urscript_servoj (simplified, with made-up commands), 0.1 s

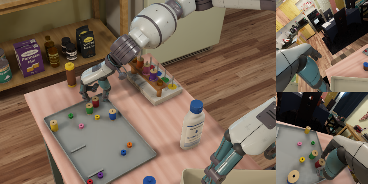R joints 55 67 -50 96 39 -65 63, 716 -539 926, 0 -1 -100, 86 -51 0, 22, tips 21 29 153, 22 88 155, 9 54 93. L joints 105 46 -63 112 66 -97 58, 687 157 1330, 0 0 -100, -100 0 0, 119, tips 22 14 152, 30 -130 154, 6 -130 154. Torso joints 533. Base. Camera 1052 411 1886, -35 -64 -68, -88 47 2
right: servoj([0.9658, 1.1642, -0.8767, 1.6742, 0.6797, -1.1419, 1.0954])
right: rq_move(208)
right: set_thumb([0.021, 0.029, 0.153])
right: set_index([0.022, 0.088, 0.155])
right: set_middle([0.009, 0.054, 0.093])
left: servoj([1.8282, 0.8044, -1.1050, 1.9463, 1.1585, -1.6994, 1.0111])
left: rq_move(0)
left: set_thumb([0.022, 0.014, 0.152])
left: set_index([0.030, -0.130, 0.154])
left: set_middle([0.006, -0.130, 0.154])
set_torso([0.533])
set_base([0.000, 0.000, 0.0000])

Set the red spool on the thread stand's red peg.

right: servoj([0.9615, 1.1630, -0.8773, 1.6722, 0.6748, -1.1366, 1.0980])
right: rq_move(210)
right: set_thumb([0.021, 0.028, 0.153])
right: set_index([0.022, 0.087, 0.155])
right: set_middle([0.008, 0.054, 0.093])
set_base([0.000, 0.000, 0.0002])
